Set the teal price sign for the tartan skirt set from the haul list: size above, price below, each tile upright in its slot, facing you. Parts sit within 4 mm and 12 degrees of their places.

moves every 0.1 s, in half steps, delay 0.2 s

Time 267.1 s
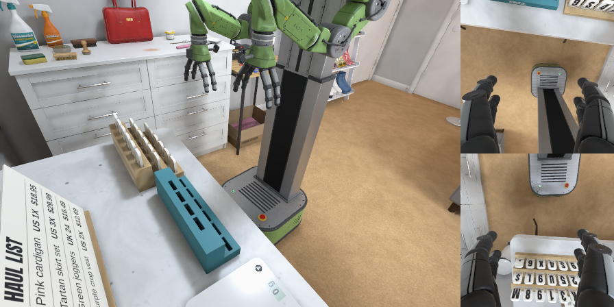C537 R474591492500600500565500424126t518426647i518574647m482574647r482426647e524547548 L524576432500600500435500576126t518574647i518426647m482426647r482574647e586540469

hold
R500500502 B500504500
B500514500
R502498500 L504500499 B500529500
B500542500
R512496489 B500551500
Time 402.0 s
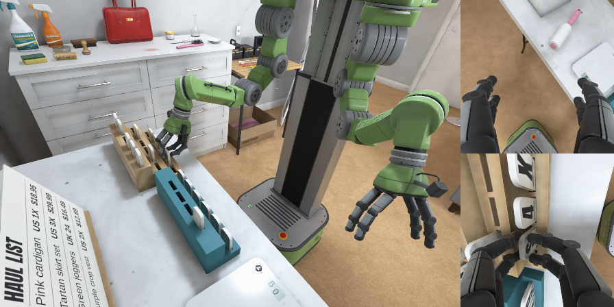C537 R452638434474595482578532554008t518469647i518493634m482493635r482469647e523600496 L590605329492588453400492503126t518574647i518426647m482426647r482574647e605593421

Rt500503501i500499499m500498499r500502501
hold
Rt500504500m500499498r500503500
Rt500505500i500499499r500504500
Rt500505500r500504500
Rt500505500
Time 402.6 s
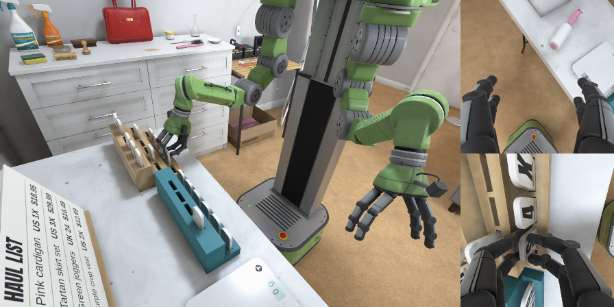C537 R452638434474595482578532554004t518472647i518493634m482492633r482471647e523600496 L590605329492588453400492503126t518574647i518426647m482426647r482574647e605593421

Rt500506500i500497498m500499500r500504500
Rt500507499i500496497m500498500r500505499
Rt500508498r500504499
hold
Ri500497498
hold
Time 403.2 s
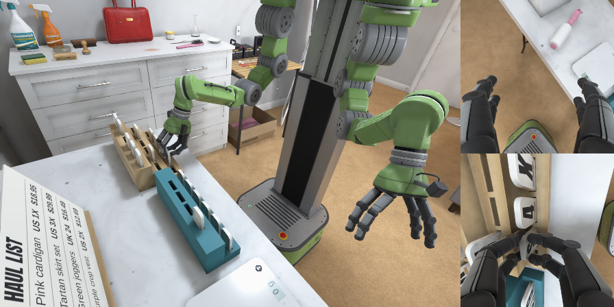C537 R452638434473595482578532554002t518475648i518493634m482493634r482473648e523600496 L590605329492588453400492503126t518574647i518426647m482426647r482574647e605593421

R500498502
R500488502
R500474500
R503450495
R507430488
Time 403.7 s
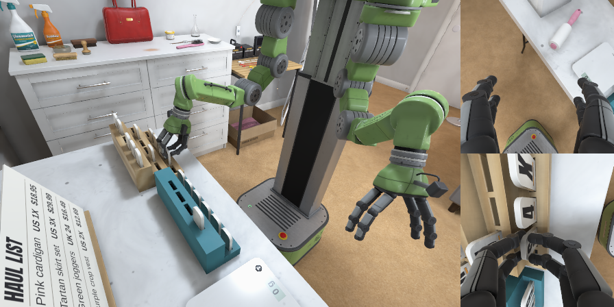C537 R452636434474595482578532554002t518475648i518494634m482493634r482473648e523599495 L590605329492588453400492503126t518574647i518426647m482426647r482574647e605593421

R516424467e484472471
R525430444e483470457
R536444421
R542454407
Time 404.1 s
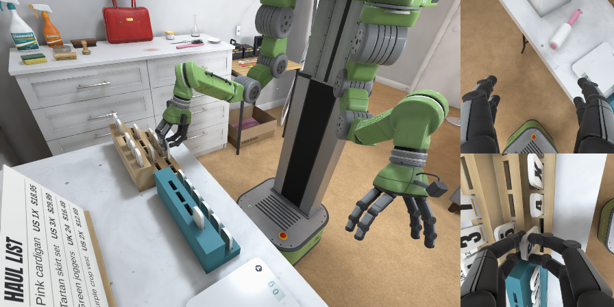C537 R455624429473595482578532554003t518475648i518494634m482493634r482473648e520594490 L590605329492588453400492503126t518574647i518426647m482426647r482574647e605593421

R545460402
R545460402
R544462404
R542464407498500499500
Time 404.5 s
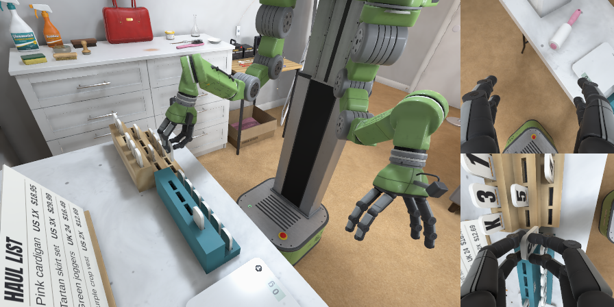C537 R464613407473595482578532554002t518475648i518494634m482493634r482473648e519586477 L590605329492588453400493503126t518574647i518426647m482426647r482574647e605593421

R539464412
R538466420
R535468427
R532470432
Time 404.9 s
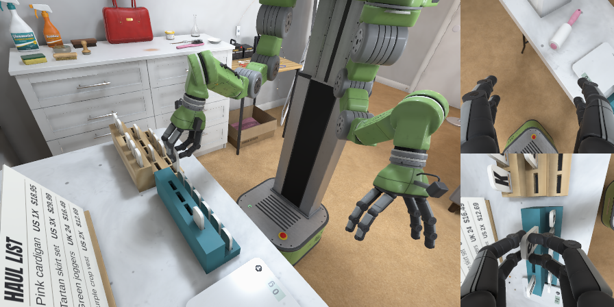C537 R471607390474595482578532554003t518475648i518494634m482493634r482473648e519576464 L590605329492588453400492503126t518574647i518426647m482426647r482574647e605593421

R529474437
R527476444
R523480453500500500500
R520482458
